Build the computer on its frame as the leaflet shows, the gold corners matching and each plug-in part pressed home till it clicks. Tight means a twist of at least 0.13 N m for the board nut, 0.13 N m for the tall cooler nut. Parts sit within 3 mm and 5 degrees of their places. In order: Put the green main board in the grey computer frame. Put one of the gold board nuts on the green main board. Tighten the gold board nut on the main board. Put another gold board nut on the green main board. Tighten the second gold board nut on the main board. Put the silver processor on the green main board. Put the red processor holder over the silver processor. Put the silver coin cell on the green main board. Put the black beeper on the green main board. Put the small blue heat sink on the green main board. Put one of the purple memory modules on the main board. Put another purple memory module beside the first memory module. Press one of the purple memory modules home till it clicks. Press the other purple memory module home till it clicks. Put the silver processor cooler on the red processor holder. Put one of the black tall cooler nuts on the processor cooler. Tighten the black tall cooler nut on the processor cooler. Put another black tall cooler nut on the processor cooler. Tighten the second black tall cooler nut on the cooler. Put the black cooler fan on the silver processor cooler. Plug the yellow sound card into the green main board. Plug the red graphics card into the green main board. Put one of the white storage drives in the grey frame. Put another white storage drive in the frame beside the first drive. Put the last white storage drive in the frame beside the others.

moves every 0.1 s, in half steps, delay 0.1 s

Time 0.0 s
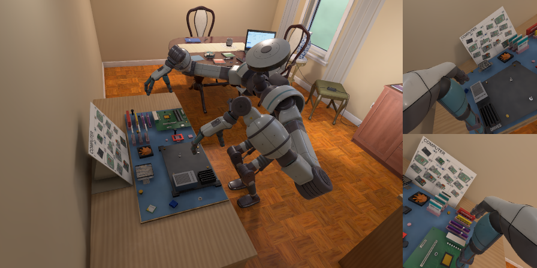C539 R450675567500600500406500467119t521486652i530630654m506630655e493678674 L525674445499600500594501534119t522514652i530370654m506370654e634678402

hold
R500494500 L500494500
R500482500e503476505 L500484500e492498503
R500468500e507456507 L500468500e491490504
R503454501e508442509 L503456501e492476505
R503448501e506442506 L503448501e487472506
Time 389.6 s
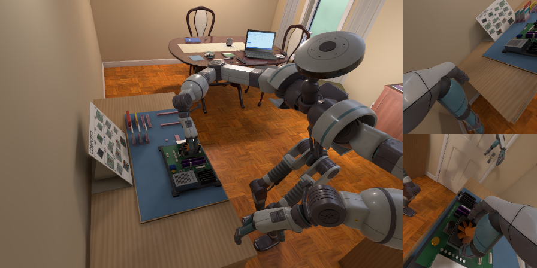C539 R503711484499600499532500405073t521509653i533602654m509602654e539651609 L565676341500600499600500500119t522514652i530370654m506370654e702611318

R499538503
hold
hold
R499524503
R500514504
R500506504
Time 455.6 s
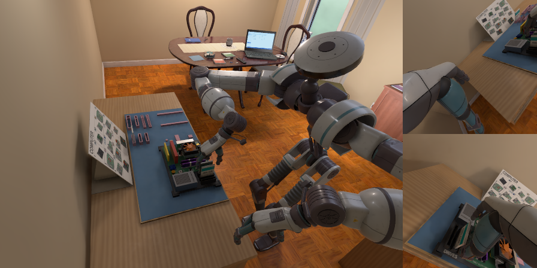C539 R527700443501600499406500467055t522506653i522610655m509554593e511643561 L565677341500600499600500500119t522514652i530370654m506370654e702611318

R468464521500486500500
R437470538500474500500
R413480556500464500500
R398486566500460500500e557478625
R395492566500458500500e557480611
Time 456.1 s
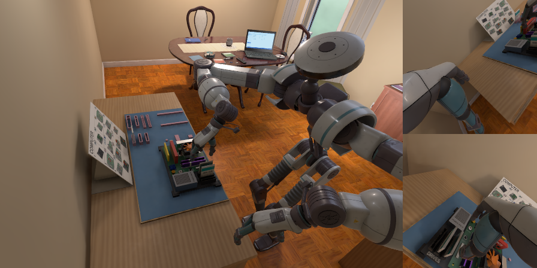C539 R513693451500600500414500448055t522506653i522609655m509554593e520636584 L565677341500600499600500500119t522514652i530370654m506370654e702611318

R394496564499458498500e555482596
R395502563497458499500
R394502564497458499500
R395506566498458501500
R395506566498458501500
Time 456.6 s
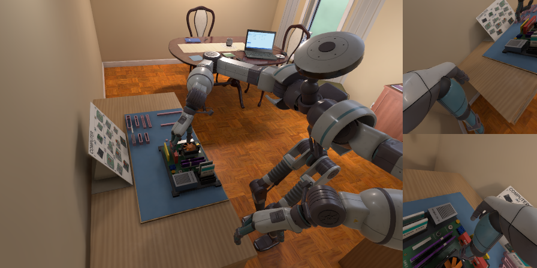C539 R486692468501600501440501420055t522506653i522609655m509554593e530634601 L565677341500600499600500500119t522514652i530370654m506370654e702611318

R396508565500458500500
R397508562500458500500
R397510562500458500500e486508483
R397510562500456500500
R397508562500456500500
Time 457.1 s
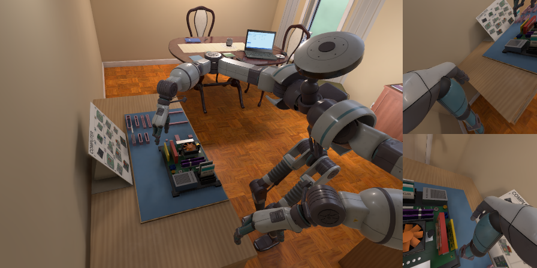C539 R459694484501600500473500404055t522506653i522609655m509554593e529636600 L565677341500600499600500500119t522514652i530370654m506370654e702612318

R397508562500458500500
R397512562500458500500
R400512560501460502500e457510423
R405514556501460502500e452502407
R414512551501464502500
